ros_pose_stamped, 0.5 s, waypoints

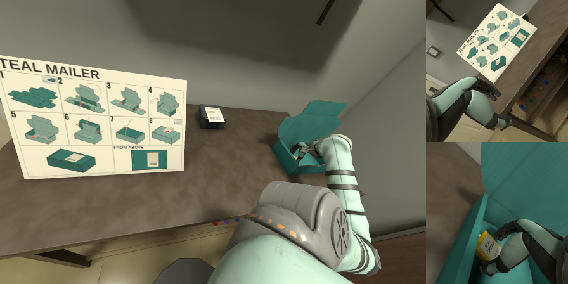R 51 -693 27, 0 -1 -100, 40 -92 0, 58, tips 13 4 104, 18 74 105, 4 74 105. L 441 180 97, 11 -12 -99, -64 76 -16, 44, tips 13 -11 105, 18 -68 105, 3 -68 106. Base. Head -54 35. Camera 183 -72 448, 30 -66 -69, -78 -58 22
right_pose: {position: {x: 0.0508, y: -0.6932, z: 0.0268}, orientation: {x: 0.979, y: 0.206, z: -0.003, w: 0.003}}
right_gripper: {position: 0.0576}
right_thumb: {thumb_x: 0.0131, thumb_y: 0.0040, thumb_z: 0.1044}
right_index: {index_x: 0.0176, index_y: 0.0742, index_z: 0.1054}
right_middle: {middle_x: 0.0037, middle_y: 0.0742, middle_z: 0.1055}
left_pose: {position: {x: 0.4412, y: 0.1796, z: 0.0971}, orientation: {x: -0.342, y: 0.936, z: -0.075, w: 0.029}}
left_gripper: {position: 0.0439}
left_thumb: {thumb_x: 0.0127, thumb_y: -0.0111, thumb_z: 0.1047}
left_index: {index_x: 0.0180, index_y: -0.0678, index_z: 0.1055}
left_middle: {middle_x: 0.0034, middle_y: -0.0675, middle_z: 0.1055}
base: {forward: 0.0000, left: 0.0000, turn_left: 0.000}
head: {pan: -0.948, tilt: 0.619}

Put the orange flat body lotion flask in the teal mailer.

right_pose: {position: {x: 0.0579, y: -0.6538, z: 0.1103}, orientation: {x: 0.965, y: 0.264, z: 0.007, w: -0.003}}
right_gripper: {position: 0.0581}
right_thumb: {thumb_x: 0.0132, thumb_y: 0.0032, thumb_z: 0.1044}
right_index: {index_x: 0.0175, index_y: 0.0744, index_z: 0.1054}
right_middle: {middle_x: 0.0037, middle_y: 0.0744, middle_z: 0.1055}
left_gripper: {position: 0.0441}
left_thumb: {thumb_x: 0.0126, thumb_y: -0.0110, thumb_z: 0.1047}
left_index: {index_x: 0.0180, index_y: -0.0679, index_z: 0.1054}
base: {forward: 0.0001, left: 0.0002, turn_left: 0.000}
head: {pan: -0.946, tilt: 0.620}
